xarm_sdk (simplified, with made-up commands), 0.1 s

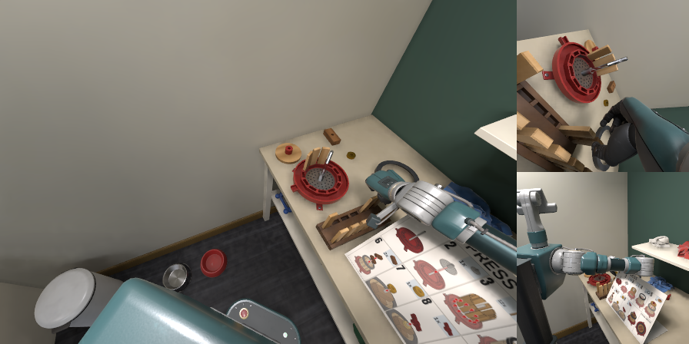R 571 -200 140, 33 -34 -88, 71 70 0, 18, tips 15 24 124, 15 70 126, 7 44 74, -10 40 66, -21 39 59. Base. Camera 122 24 693, 55 23 -80, 39 -92 0
arm.set_servo_cartesian([570.7, -199.9, 139.7, -180.0, 28.2, 134.8])
arm.set_gripper_position(159)
arm.move_thumb(14.8, 23.7, 124.0)
arm.move_index(14.9, 69.6, 125.5)
arm.move_middle(6.6, 43.8, 74.2)
arm.move_ring(-10.0, 39.9, 66.1)
arm.move_little(-21.1, 39.3, 59.4)
base.move(0.0, 0.0, 0.0)

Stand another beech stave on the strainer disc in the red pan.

arm.set_servo_cartesian([570.4, -199.3, 130.6, -180.0, 28.2, 134.8])
arm.set_gripper_position(102)
arm.move_thumb(14.8, 27.8, 124.5)
arm.move_index(14.9, 63.6, 125.5)
arm.move_middle(6.6, 44.0, 74.3)
arm.move_ring(-10.0, 40.1, 65.4)
arm.move_little(-21.2, 39.3, 59.2)
base.move(0.1, 0.0, 0.0)
